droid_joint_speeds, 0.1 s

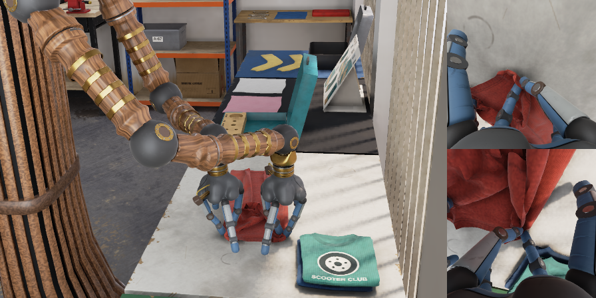R joints 31 46 -91 76 47 -80 70, 663 -82 23, 0 0 -100, 94 -34 0, 0, tips 0 -9 180, 130 0 169, 1 9 183, -130 0 169. L joints 23 22 -83 93 18 -93 81, 494 -85 24, 8 0 -100, -94 -34 -7, 0, tips 0 8 182, 133 0 167, 0 -11 183, -132 0 168. Torso joints 539. Base. Camera 716 -1584 911, -13 91 -39, 99 13 -3

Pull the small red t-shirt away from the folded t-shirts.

[-0.02, 0.05, 0.04, 0.07, 0.05, -0.08, -0.05, 1.00, 0.000, 0.000, 0.000, -0.025, 0.000, 0.013, 0.000, 0.000, 0.000, 0.025, 0.000, 0.013, 0.15, -0.03, -0.10, 0.16, -0.04, -0.10, -0.10, 1.00, 0.000, 0.000, 0.000, -0.024, 0.000, 0.018, 0.000, 0.000, 0.000, 0.026, 0.000, 0.018, 0.001, 0.000, 0.000, 0.00]
